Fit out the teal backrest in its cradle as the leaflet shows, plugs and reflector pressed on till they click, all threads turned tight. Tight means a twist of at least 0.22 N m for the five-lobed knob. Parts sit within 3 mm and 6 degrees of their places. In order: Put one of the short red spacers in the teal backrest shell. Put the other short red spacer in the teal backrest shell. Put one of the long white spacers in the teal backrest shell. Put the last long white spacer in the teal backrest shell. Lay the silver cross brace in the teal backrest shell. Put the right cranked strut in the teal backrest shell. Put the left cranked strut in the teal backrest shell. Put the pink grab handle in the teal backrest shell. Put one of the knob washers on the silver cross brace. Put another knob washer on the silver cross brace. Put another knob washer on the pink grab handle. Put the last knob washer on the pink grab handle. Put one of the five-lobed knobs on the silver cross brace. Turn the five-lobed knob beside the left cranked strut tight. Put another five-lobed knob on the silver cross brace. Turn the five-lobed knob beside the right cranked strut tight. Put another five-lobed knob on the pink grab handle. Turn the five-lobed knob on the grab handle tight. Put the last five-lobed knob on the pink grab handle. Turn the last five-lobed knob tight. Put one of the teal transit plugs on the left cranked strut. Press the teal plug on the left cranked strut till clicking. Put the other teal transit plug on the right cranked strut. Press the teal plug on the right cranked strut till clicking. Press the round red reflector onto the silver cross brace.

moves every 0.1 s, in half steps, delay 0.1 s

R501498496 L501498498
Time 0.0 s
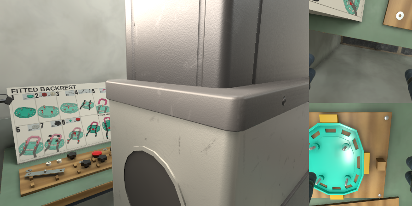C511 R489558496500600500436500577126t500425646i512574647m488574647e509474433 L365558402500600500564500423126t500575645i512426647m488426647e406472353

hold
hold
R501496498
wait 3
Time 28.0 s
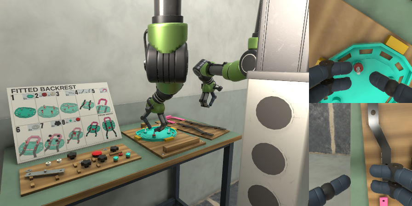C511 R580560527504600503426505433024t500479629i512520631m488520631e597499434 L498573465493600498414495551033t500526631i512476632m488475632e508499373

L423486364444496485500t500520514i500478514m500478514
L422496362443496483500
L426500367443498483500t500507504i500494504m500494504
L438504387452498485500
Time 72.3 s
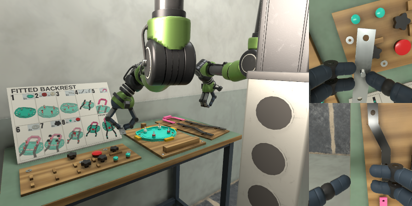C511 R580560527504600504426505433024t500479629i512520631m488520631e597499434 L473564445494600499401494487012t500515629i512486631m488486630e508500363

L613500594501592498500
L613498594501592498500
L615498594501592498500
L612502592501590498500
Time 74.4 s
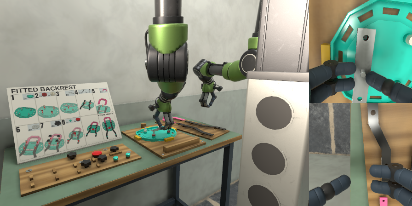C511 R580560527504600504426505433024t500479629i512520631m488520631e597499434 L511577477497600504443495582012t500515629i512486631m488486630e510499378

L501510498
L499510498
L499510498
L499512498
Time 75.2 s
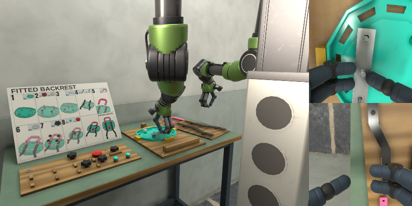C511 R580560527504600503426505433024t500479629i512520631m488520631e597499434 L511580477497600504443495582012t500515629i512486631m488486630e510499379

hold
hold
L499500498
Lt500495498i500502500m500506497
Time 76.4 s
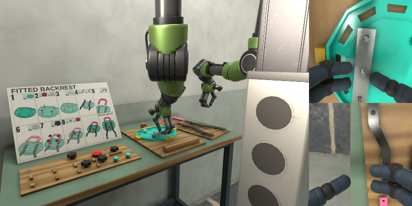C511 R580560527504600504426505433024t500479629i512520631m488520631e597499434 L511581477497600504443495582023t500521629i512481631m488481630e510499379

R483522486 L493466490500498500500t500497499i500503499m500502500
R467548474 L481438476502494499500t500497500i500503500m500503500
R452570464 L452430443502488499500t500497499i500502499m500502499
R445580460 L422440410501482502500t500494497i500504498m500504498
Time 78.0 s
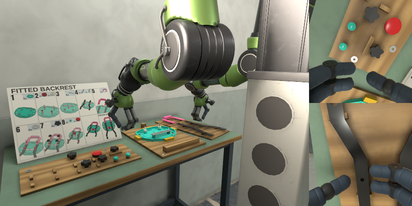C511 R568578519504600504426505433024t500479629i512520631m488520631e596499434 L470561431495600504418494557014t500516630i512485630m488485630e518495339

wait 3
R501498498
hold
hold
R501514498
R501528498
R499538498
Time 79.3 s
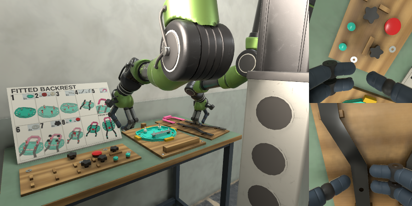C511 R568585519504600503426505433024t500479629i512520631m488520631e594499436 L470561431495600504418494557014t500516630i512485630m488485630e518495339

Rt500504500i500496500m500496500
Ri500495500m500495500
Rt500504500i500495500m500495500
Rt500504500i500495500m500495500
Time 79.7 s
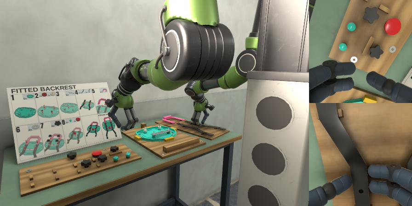C511 R568585519504600504426505433017t500482629i512516631m488516631e594499436 L470561431495600504418494557014t500516630i512485630m488485630e518495339

Rt500504500i500495500m500495500
R502500499t500504500i500495500m500495500
Rt500501499i500499499m500499499
Rt500505496i500497497m500497497
Rt500509494i500494496m500494496
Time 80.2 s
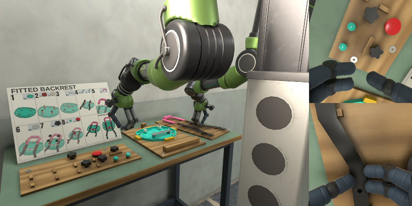C511 R568585519504600504426506433012t500484630i512513631m488513631e594499436 L470561431495600504418494557014t500516630i512485630m488485630e518495339

Rt500510494i500493496m500493496
R499498498
R499496498
R499492498
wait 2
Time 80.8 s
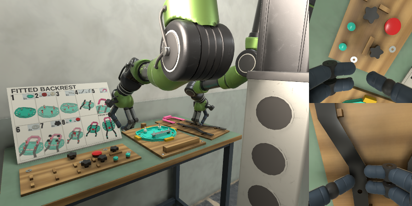C511 R568584519504600504426505433012t500484629i512513631m488513630e594499436 L470561431495600504418494557014t500516630i512485630m488485630e518495339

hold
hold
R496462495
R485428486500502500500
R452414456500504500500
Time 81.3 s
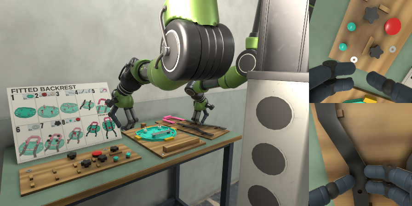C511 R567582519504600504426505433012t500484629i512513631m488513630e595499435 L470561431495600504418494557014t500516630i512485630m488485630e518495339

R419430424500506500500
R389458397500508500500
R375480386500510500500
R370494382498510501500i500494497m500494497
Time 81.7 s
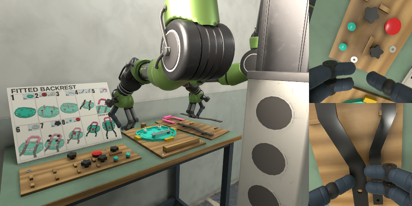C511 R551570504504600504423506436000t500492625i512508628m488508628e596499432 L470561431495600504418494557014t500516630i512485630m488485630e518495339

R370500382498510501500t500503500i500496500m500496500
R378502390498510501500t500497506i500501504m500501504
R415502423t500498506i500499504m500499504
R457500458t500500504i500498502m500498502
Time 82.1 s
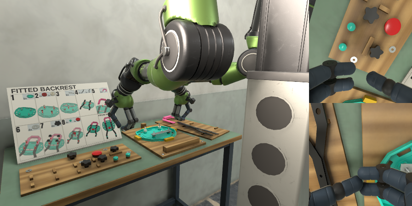C511 R533570488505600504420506440000t500492627i512506630m488506630e589499434 L470561431495600504418494557014t500516630i512485630m488485630e518495339

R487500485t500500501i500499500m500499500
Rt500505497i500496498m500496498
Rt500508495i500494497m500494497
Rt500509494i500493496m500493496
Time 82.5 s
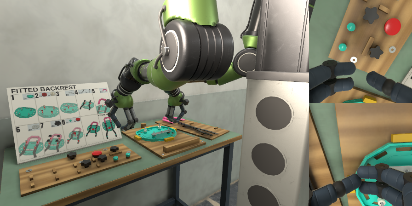C511 R529570485505600503420506441000t500494628i512504630m488504630e588499434 L470561431495600504418494557014t500516630i512485630m488485630e518495339

R508492500500498500500t500506497i500496498m500496498
R529470498500494500500t500493507i500508507m500508507
R553444497499490502500t500476514i500526514m500526514
R580416497499484502500t500463516i500534514m500534514
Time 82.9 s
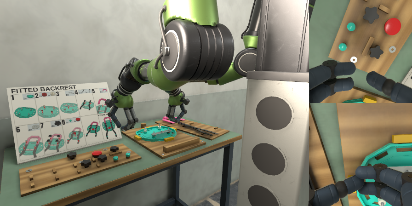C511 R531568485505600503421506439000t500492631i512506634m488506634e592499432 L470561431495600504418494557014t500516630i512485630m488485630e518495339

R599398496497480503500t500469510i500529508m500529508
R610388497497476503500t500480504i500520504m500520504
R612388497497476503500t500491501i500511502m500511502
R603396497499478502500
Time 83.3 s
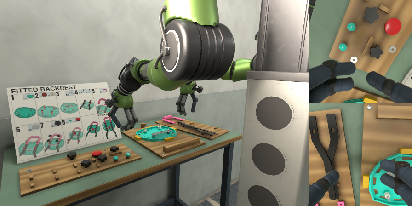C511 R547551484502600502428502430067t500457645i512541646m488541646e608499423 L470561431495600504418494557014t500516630i512485630m488485630e518495339

R591406496498480501500
R570426498498486501500
R551446498500490500500
R529470498500494500500
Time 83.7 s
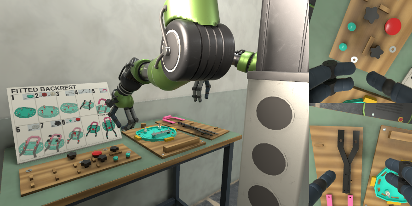C511 R562535484500600500437500423072t500455645i512544647m488544647e615497415 L470561431495600504418494557014t500516630i512485630m488485630e518495339

hold
hold
hold
hold
hold
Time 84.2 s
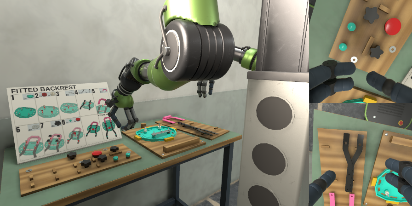C511 R564534484500600500438500422072t500455645i512544647m488544647e616497414 L470561431495600504418494557014t500516630i512485630m488485630e518495339

R493528519495506504500t500505493i500494492m500494492
R487556541488510510500t500512484i500488484m500488484
R478592567482516516500t500512486i500489486m500489486
R472612581479520521500t500511491i500490492m500490492
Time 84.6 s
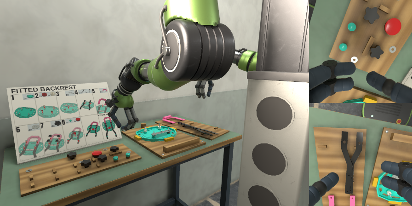C511 R562541489496600495434493425049t500466632i512532633m488532633e610498416 L470560431495600504418494557014t500516630i512485630m488485630e518495339

R468626591480524523500t500502500i500500499m500500499
R468628589480524523500t500503498i500498498m500498498
R474628574483520520500t500504499i500496499m500496499
R481622556488514516500t500501499i500495499m500495499
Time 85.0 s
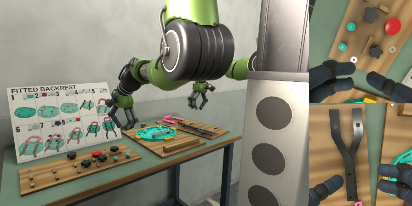C511 R556563504482597483427476436040t500471630i512528630m488528630e599500429 L470561431495600504418494557014t500516630i512485630m488485630e518495339

R491604532495510510500t500504498i500493499m500493499
R498580513t500501500i500499500m500499500
R501546502t500505498i500498499m500498499
Rt500502501i500500501m500500501
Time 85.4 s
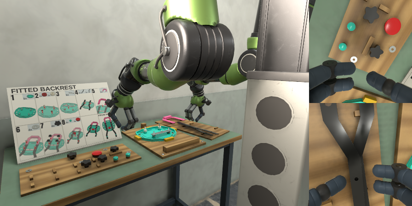C511 R555578508477596481426471440033t500474629i512524630m488524630e596499435 L470561431495600504418494557014t500516630i512485630m488485630e518495339

Rt500502500i500498500m500498500
R499500498t500505498i500495499m500495499
Rt500500501i500500501m500500501
Rt500499501i500501500
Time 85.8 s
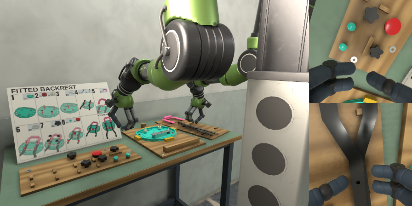C511 R555579508477596482426471440026t500478628i512521630m488521630e596499435 L470561431495600504418494557014t500516630i512485630m488485630e518495339

R501500498503500497500i500502501m500502501
R501502498509500489500
R501506496514500483500
R498510494517502480500
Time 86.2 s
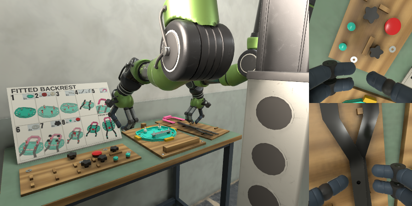C511 R555580508482597486424477439030t500476629i512523631m488523631e596499434 L470561431495600504418494557014t500516630i512485630m488485630e518495339

R499516496514502485500
R499524496
R501524498503500497500
hold
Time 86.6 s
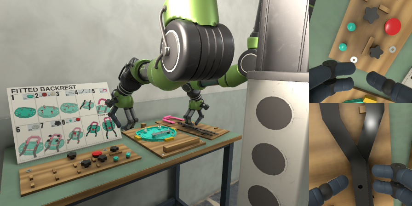C511 R555584508488599492423486438030t500476629i512523631m488523631e595499434 L470561431495600504418494557014t500516630i512485630m488485630e518495339

hold
hold
Rt500505501i500495500m500495500
hold
Rt500505500i500495500m500495500
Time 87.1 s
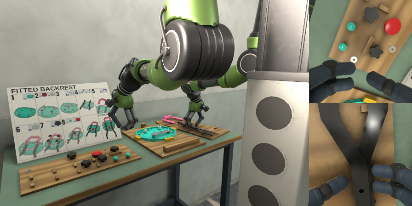C511 R555584508489599492423486438025t500478630i512521631m488521631e595499434 L470561431495600504418494557014t500516630i512485630m488485630e518495339

Rt500506500i500495500m500494500
Rt500506500i500495500m500494500
Rt500505500i500495500m500494500
Rt500506500i500495500m500500499
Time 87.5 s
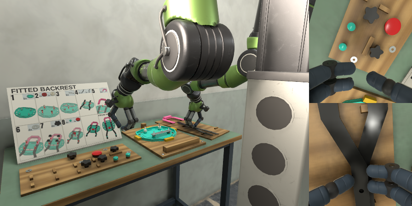C511 R555584508488599492423486438012t500485630i512515631m488514631e595499434 L470561431495600504418494557014t500516630i512485630m488485630e518495339

Rt500502499i500499499m500499499
Rt500505496i500496497m500496497
Rt500508494i500493496m500493497
Rt500511492i500492495m500491496
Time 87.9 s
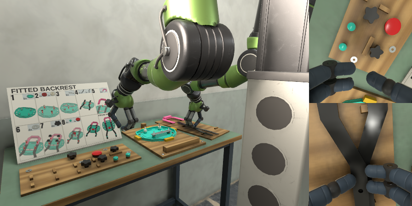C511 R555584508489599492423486438012t500485630i512514631m488514631e595499434 L470561431495600504418494557014t500516630i512485630m488485630e518495339

Rt500511493
R500498500
R500494500
R500492500
hold
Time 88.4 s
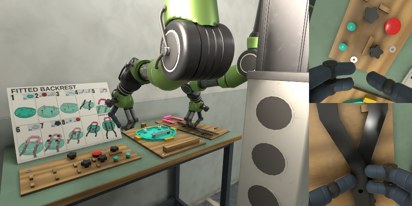C511 R555584508488599492423486438012t500485630i512514631m488514631e595499434 L470561431495600504418494557014t500516630i512485630m488485630e518495339

hold
R501498498
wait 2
R496464493502500499500
R485434484503500497500
